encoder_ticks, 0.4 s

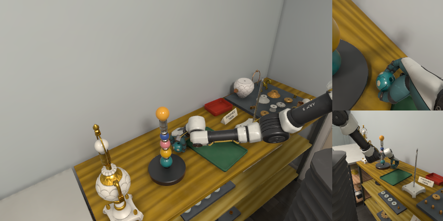R joints 20 26 55 -3 -50 49, 487 -542 27, 0 0 -100, 62 -78 0, 52, tips 15 12 125, 24 79 126, 7 78 126, -10 40 66, -21 39 59. Torso joints 443. Base. Camera 578 289 855, -4 -82 -58, -99 9 -6
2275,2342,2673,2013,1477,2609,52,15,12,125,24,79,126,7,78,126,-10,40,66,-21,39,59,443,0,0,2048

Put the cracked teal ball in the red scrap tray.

2271,2345,2688,2017,1466,2608,34,17,41,119,23,63,123,5,63,122,-10,40,60,-20,41,55,443,0,0,2048
